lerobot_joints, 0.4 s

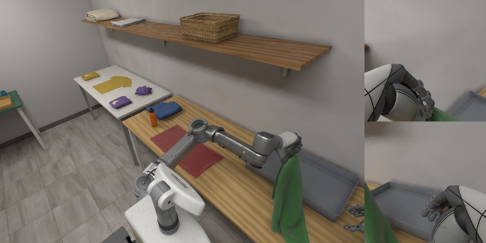R joints 92 94 -97 100 139 -29 3, 651 -408 265, 3 59 -81, 99 10 11, 63, tips 12 11 134, 25 90 135, 7 91 135, -11 91 131. L joints 98 29 -66 104 39 -85 81, 681 -128 444, 44 -11 -89, -86 21 -46, 0, tips 19 -50 132, 26 -62 136, 6 -61 135, -11 -55 132. Torso joints 694. Base. Camera -92 -326 1131, 50 64 -58, 74 -66 -9
{"right_j1.pos": 91.5, "right_j2.pos": 94.1, "right_j3.pos": -97.3, "right_j4.pos": 100.4, "right_j5.pos": 138.9, "right_j6.pos": -29.0, "right_j7.pos": 3.4, "right_grip.pos": 61, "right_thumb_x.pos": 12.1, "right_thumb_y.pos": 11.1, "right_thumb_z.pos": 133.8, "right_index_x.pos": 24.6, "right_index_y.pos": 90.3, "right_index_z.pos": 135.3, "right_middle_x.pos": 6.6, "right_middle_y.pos": 90.5, "right_middle_z.pos": 134.8, "right_ring_x.pos": -11.3, "right_ring_y.pos": 91.0, "right_ring_z.pos": 131.3, "left_j1.pos": 97.5, "left_j2.pos": 29.2, "left_j3.pos": -65.8, "left_j4.pos": 103.6, "left_j5.pos": 38.6, "left_j6.pos": -84.9, "left_j7.pos": 81.3, "left_grip.pos": 0, "left_thumb_x.pos": 18.6, "left_thumb_y.pos": -49.5, "left_thumb_z.pos": 132.0, "left_index_x.pos": 26.1, "left_index_y.pos": -61.7, "left_index_z.pos": 136.0, "left_middle_x.pos": 5.7, "left_middle_y.pos": -61.2, "left_middle_z.pos": 135.2, "left_ring_x.pos": -11.3, "left_ring_y.pos": -55.0, "left_ring_z.pos": 131.6, "t1.pos": 693.7, "forward.pos": 0.0, "left.pos": 0.0, "turn_left.pos": 0.0}

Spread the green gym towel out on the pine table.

{"right_j1.pos": 88.2, "right_j2.pos": 94.7, "right_j3.pos": -93.2, "right_j4.pos": 99.8, "right_j5.pos": 148.0, "right_j6.pos": -30.1, "right_j7.pos": -0.4, "right_grip.pos": 61, "right_thumb_x.pos": 12.4, "right_thumb_y.pos": 10.8, "right_thumb_z.pos": 133.8, "right_index_x.pos": 24.6, "right_index_y.pos": 89.6, "right_index_z.pos": 135.3, "right_middle_x.pos": 6.6, "right_middle_y.pos": 89.9, "right_middle_z.pos": 134.9, "right_ring_x.pos": -11.2, "right_ring_y.pos": 90.4, "right_ring_z.pos": 131.3, "left_j1.pos": 100.1, "left_j2.pos": 33.4, "left_j3.pos": -63.0, "left_j4.pos": 106.0, "left_j5.pos": 38.8, "left_j6.pos": -85.2, "left_j7.pos": 79.9, "left_grip.pos": 0, "left_thumb_x.pos": 20.5, "left_thumb_y.pos": -72.9, "left_thumb_z.pos": 119.8, "left_index_x.pos": 21.8, "left_index_y.pos": -42.3, "left_index_z.pos": 127.7, "left_middle_x.pos": 6.2, "left_middle_y.pos": -52.5, "left_middle_z.pos": 130.3, "left_ring_x.pos": -11.4, "left_ring_y.pos": -55.0, "left_ring_z.pos": 131.6, "t1.pos": 693.0, "forward.pos": 0.0, "left.pos": -0.1, "turn_left.pos": 0.0}
